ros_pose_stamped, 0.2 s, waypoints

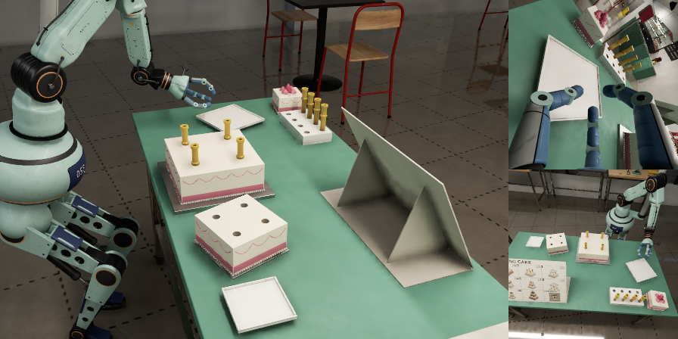R 424 319 98, 91 10 -41, 28 -87 40, 35, tips 0 -26 146, 22 12 146, -22 12 146. Base. Camera 617 -1393 779, -1 87 -50, 100 2 1
pose: {position: {x: 0.4240, y: 0.3188, z: 0.0984}, orientation: {x: 0.808, y: 0.233, z: 0.533, w: 0.094}}
gripper: {position: 0.0348}
thumb: {thumb_x: 0.0000, thumb_y: -0.0255, thumb_z: 0.1461}
index: {index_x: 0.0221, index_y: 0.0123, index_z: 0.1462}
middle: {middle_x: -0.0221, middle_y: 0.0123, middle_z: 0.1464}
base: {forward: 0.0000, left: 0.0000, turn_left: 0.000}

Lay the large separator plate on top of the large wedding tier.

pose: {position: {x: 0.4198, y: 0.3441, z: 0.0849}, orientation: {x: 0.788, y: 0.259, z: 0.550, w: 0.096}}
gripper: {position: 0.0344}
thumb: {thumb_x: 0.0000, thumb_y: -0.0258, thumb_z: 0.1462}
index: {index_x: 0.0225, index_y: 0.0127, index_z: 0.1463}
middle: {middle_x: -0.0216, middle_y: 0.0123, middle_z: 0.1463}
